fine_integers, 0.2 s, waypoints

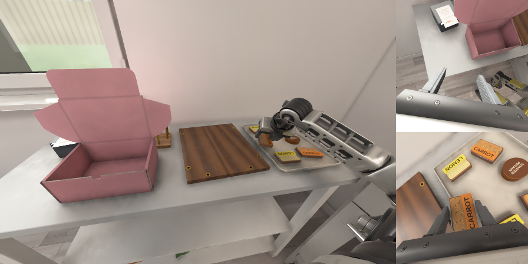R 419 -509 909, 50 -31 -81, -63 -77 -9, 57. L 453 354 1112, 36 -35 -87, -70 -72 0, 70. Base. Head -26 32. Camera 121 -39 1228, 76 -37 -53, -44 -90 0
41908,-50870,90864,26926,-10057,9177,5746,45321,35428,111182,26504,-10737,7046,7000,0,0,0,-4535,5586

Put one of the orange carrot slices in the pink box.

42145,-45747,91711,27404,-10047,10428,5469,45321,35436,111180,26501,-10737,7049,7000,-1,6,3,-4532,5582
